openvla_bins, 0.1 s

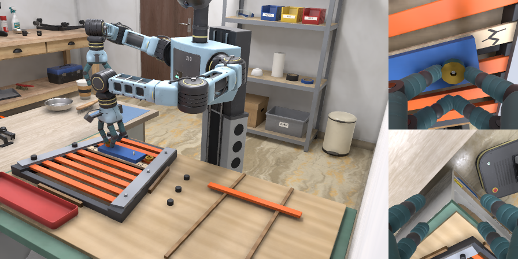R -407 -205 1487, -4 93 38, 97 -6 25, 60, tips 19 -38 131, 19 38 131, -19 37 131, -19 -38 131. L -284 39 1233, 3 90 44, -71 -29 65, 19, tips 17 18 129, 19 -18 131, -19 -4 126, -19 4 125. Base. Camera 587, 4 -92 -38

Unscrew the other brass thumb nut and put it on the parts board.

128 128 128 128 128 128 137 128 128 128 128 128 128 128 128 128 128 128 128 124 128 129 131 88 111 11 128 128 128 128 128 128 128 128 128 128 128 128 128 128 128
